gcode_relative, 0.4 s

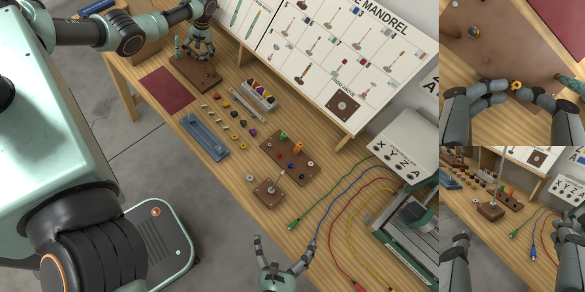R 409 -351 104, 75 55 -36, 66 -65 39, 126, tips 0 -75 146, 12 74 147, -12 74 147. L 578 389 30, -14 -3 -99, -74 67 8, 12, tips 0 15 130, 12 -14 130, -12 -14 130. Base. Camera 170 -336 927, 27 35 -90, 84 -54 4

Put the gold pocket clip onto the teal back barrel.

T2 G91 G1 X-0.5 Y0.5 Z-2.5
